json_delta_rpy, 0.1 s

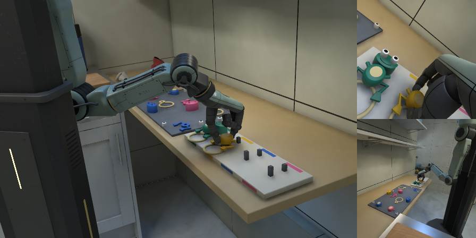R 194 -446 51, -1 -2 -100, 63 -78 1, 21, tips 15 27 148, 24 80 149, 8 54 76, -13 52 67. Base. Camera -778 -619 493, 89 29 -36, 28 -96 -8

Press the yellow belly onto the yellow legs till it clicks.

{"arm": {"position": {"x": 0.1, "y": 0.0, "z": -1.0}, "rotation": {"roll": 0.0, "pitch": 0.0, "yaw": -0.5}, "grip": 0.06, "thumb": {"thumb_x": -5.0, "thumb_y": -23.1, "thumb_z": 9.0}, "index": {"index_x": -2.0, "index_y": 20.9, "index_z": 9.0}}}
